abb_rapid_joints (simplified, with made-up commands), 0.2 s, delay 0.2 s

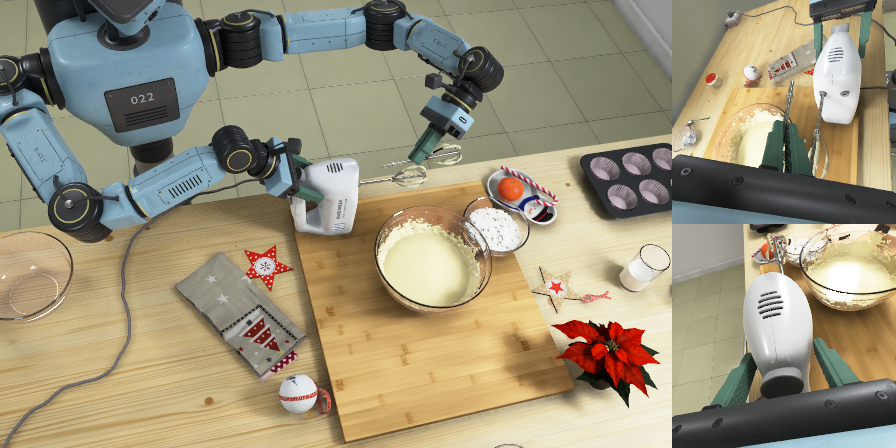R joints 80 -8 -75 89 -113 58 17, 362 282 183, 12 75 -65, 99 -17 -1, 69. L joints 106 83 -87 76 -44 88 -107, 429 472 270, 33 -71 -62, -85 6 -52, 5. Torso joints 346. Camera 1077 -53 1213, -49 27 -83, 38 92 8
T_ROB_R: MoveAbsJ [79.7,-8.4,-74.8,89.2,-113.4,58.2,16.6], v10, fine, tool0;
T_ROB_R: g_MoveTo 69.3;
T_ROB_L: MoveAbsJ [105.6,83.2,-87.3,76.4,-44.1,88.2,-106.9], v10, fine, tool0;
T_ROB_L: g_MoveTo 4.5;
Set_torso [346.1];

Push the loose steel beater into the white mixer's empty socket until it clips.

T_ROB_R: MoveAbsJ [79.7,-8.4,-74.8,89.2,-113.3,58.2,16.5], v10, fine, tool0;
T_ROB_R: g_MoveTo 59.5;
T_ROB_L: MoveAbsJ [104.1,85.1,-86.9,75.7,-41.3,91.0,-115.8], v40, fine, tool0;
T_ROB_L: g_MoveTo 0.1;
